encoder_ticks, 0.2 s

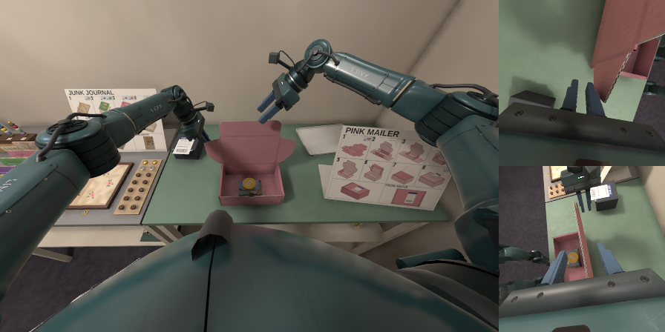R joints 82 41 -77 77 -67 70 -51, 568 -128 321, 8 64 -76, 99 -13 -1, 55. L joints 80 6 -94 28 -71 74 -79, 625 74 168, -4 -33 -94, -99 13 0, 15. Torso joints 504. Base. Head -9 50. Camera 105 -12 627, 63 -10 -77, -16 -99 0
2980,2514,1176,2926,1285,2840,1467,55,2957,2112,975,2371,1241,2892,1154,15,504,0,0,2048,1944,2619

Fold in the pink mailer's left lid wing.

2944,2510,1172,2917,1276,2816,1429,55,2958,2110,975,2366,1241,2893,1152,15,504,0,0,2048,1944,2619
